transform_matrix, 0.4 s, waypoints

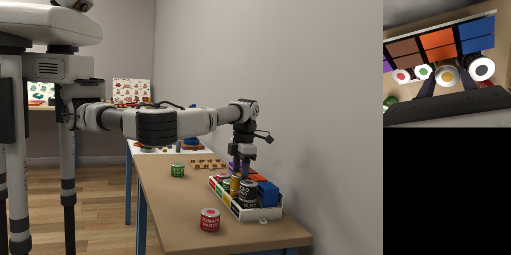R 745 37 100, -1 0 -100, 32 -95 0, 53. Base. Camera 621 -958 452, -4 98 -20, 100 6 6
matrix: 0.947 0.320 -0.005 0.745 0.320 -0.947 0.003 0.037 -0.004 -0.005 -1.000 0.100; gripper: 0.053
base: 0.000 0.000 0.000

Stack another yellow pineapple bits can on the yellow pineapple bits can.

matrix: 0.947 0.320 -0.006 0.745 0.320 -0.947 0.003 0.037 -0.005 -0.005 -1.000 0.099; gripper: 0.068
